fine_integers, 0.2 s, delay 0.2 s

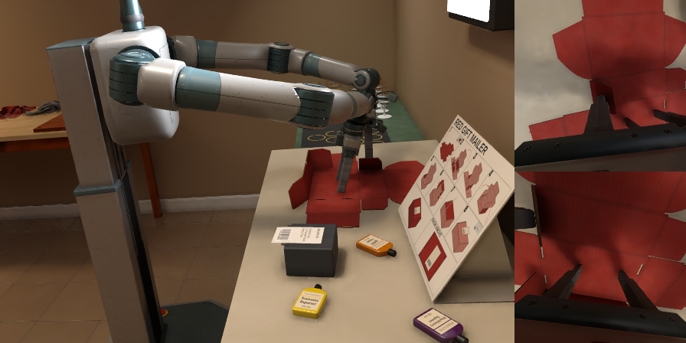R 609 -13 17, -25 5 -97, -18 -98 0, 88. L 728 90 49, -3 -17 -98, -22 -96 17, 0. Base. Camera 320 -1438 632, 2 93 -36, 99 -6 -11
60897,-1272,1727,-30807,2790,3914,8781,72780,8979,4905,29502,-3305,-234,0,0,0,0

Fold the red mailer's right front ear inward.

60583,-1317,732,-30751,2726,4066,8800,73646,12654,6318,30193,-3382,-155,0,-2,3,-4
